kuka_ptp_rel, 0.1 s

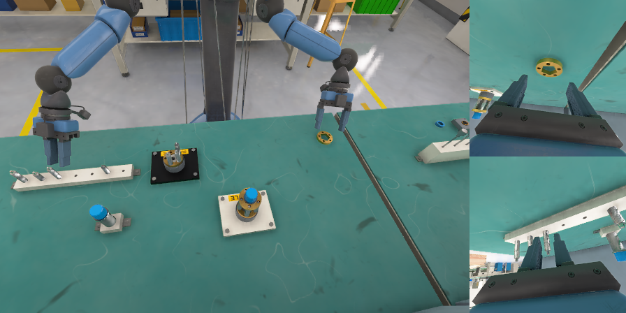R joints 21 14 65 17 -41 -26, 628 -377 63, 65 -4 -76, 7 100 1, 26. L joints 59 -9 93 34 -66 -67, 364 464 55, 60 1 -80, -2 100 0, 78. Torso joints 805. Camera 939 123 629, -57 1 -82, -8 99 7

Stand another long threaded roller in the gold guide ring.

R: PTP_REL {A1 -0.08, A2 1.41, A3 -2.45, A4 0.33, A5 1.04, A6 -0.39}
L: PTP_REL {A1 0.04, A2 -0.05, A3 0.07, A4 0.02, A5 -0.03, A6 -0.03}
